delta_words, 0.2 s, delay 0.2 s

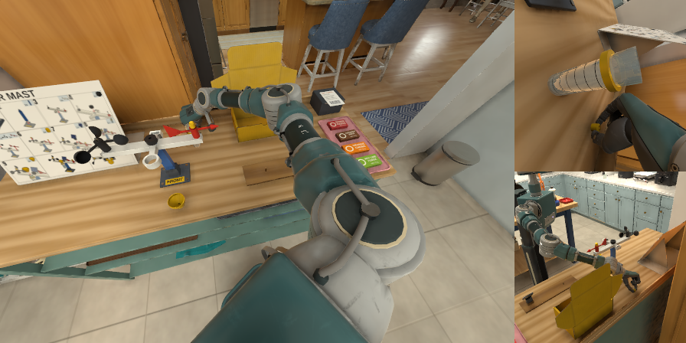R -295 547 627, -13 87 48, -97 0 -25, 3, tips 15 33 124, 16 59 125, 7 44 71, -10 41 63, -21 39 57. Base. Head -44 56. Camera 563, 0 83 56, 100 0 0

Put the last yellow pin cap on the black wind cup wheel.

R left 5 up 50 near 9 cw 2 close 3t501510497i502490497m500500496r500500495l500501497 B500500500 E501500
